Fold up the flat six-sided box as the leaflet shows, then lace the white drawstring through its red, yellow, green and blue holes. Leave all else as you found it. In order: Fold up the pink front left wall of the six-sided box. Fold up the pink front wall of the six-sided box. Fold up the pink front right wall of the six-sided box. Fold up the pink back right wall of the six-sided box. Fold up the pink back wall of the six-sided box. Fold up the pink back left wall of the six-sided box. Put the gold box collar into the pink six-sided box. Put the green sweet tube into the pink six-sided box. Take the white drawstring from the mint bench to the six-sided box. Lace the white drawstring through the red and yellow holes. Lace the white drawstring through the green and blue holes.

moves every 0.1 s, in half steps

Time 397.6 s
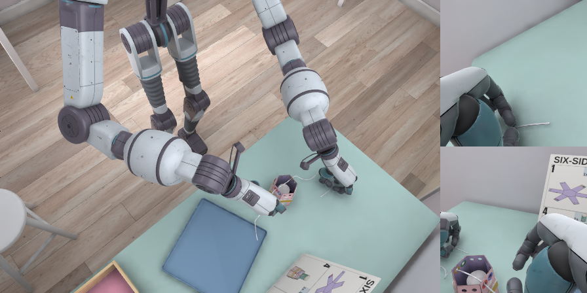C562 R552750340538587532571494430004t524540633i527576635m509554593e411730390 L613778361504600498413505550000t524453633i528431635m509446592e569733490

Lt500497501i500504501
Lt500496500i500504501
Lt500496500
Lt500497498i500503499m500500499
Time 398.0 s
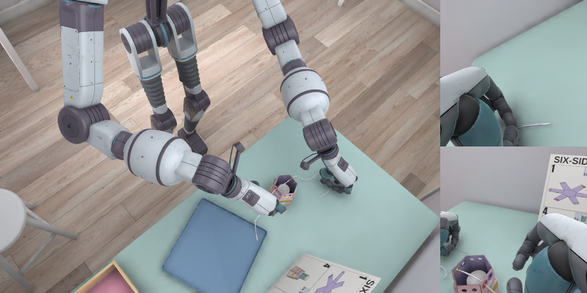C562 R552750340538587532571494430004t524540633i527576635m509554593e411730390 L613778361504600498413505550000t524451634i528434635m509446592e569733490

Lt501491495i502508495m500500496
L498502502t502486492i503513492
L498482500t502487493m500500496
L500462500m500500496
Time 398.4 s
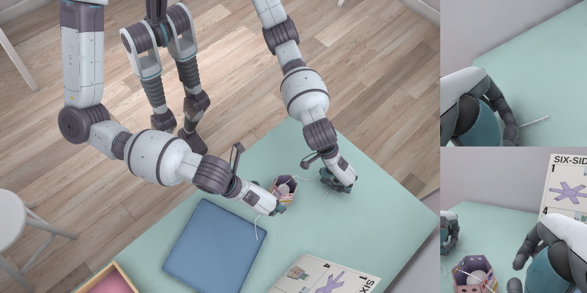C562 R552750340538587532571494430004t524540633i527576635m509554593e411730390 L613776361504600498413505550000t524449633i528435635m509446588e569733490

L502450498m500500496
L500460500m500500496
L500478500m500500496
Lm500500496
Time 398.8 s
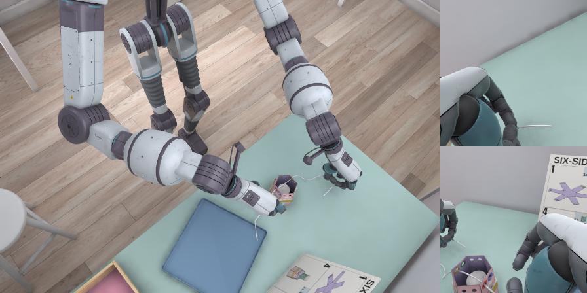C562 R552750340538587532571494430004t524540633i527576635m509554593e411730390 L613769361504600498413505550000t524449633i528435635m509445583e570732490

Lm500500496
Lm500499497
hold
L496498502498500502500
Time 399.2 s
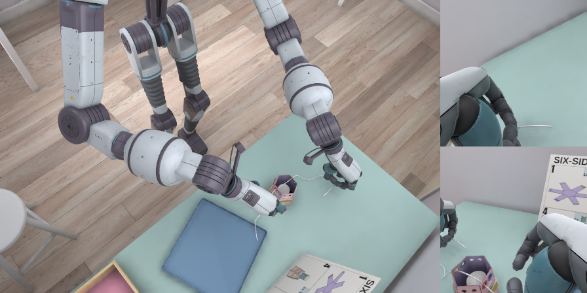C562 R552750340538587532571494430004t524540633i527576635m509554593e411730390 L613769361504600498413505550000t524449633i528435635m509445579e570732489

L487490509490504509500
L479480513485508515500
L471472520479512519500
L465470520477514523500e505514556
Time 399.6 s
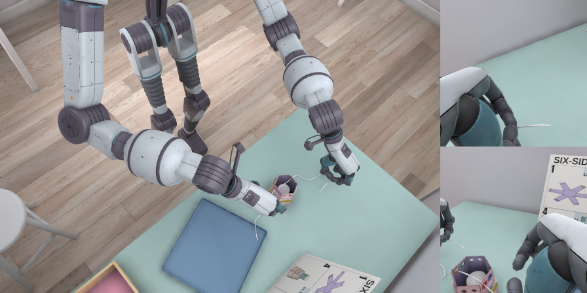C562 R552750340538587532571494430004t524540633i527576635m509554593e411730390 L607764363493599486416502555000t524449633i528435635m509445579e570734496

L465472520477514525500e503512556
L467472518477512525500e499512550
L471478516479510523500
L473488512483510519500
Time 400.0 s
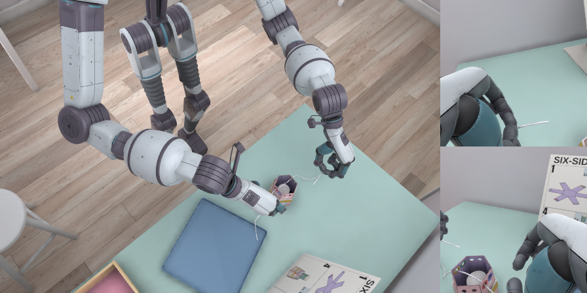C562 R552750340538587532571494430004t524540633i527576635m509554593e411730390 L600758367475593473422497562000t524449633i528435635m509445579e570737507

L468492508487508515500
L466496506489506511500
L464500504491506511500
L468504504493504510500
